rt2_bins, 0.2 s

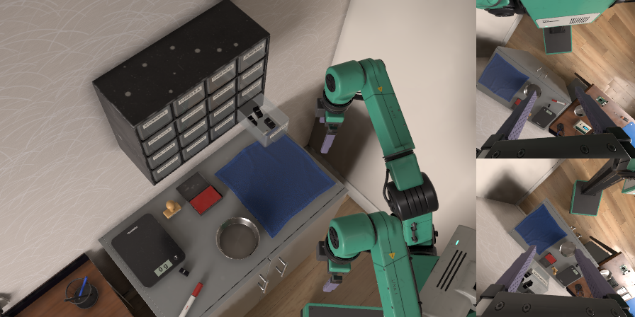R 323 -410 531, 1 0 -100, -1 100 0, 80. L 326 -61 532, 0 0 -100, 0 100 0, 80. Camera 522 219 1551, 2 -47 -88, -100 -6 1

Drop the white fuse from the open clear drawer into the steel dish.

0 139 124 128 126 123 145 128 128 128 128 128 128 128 0
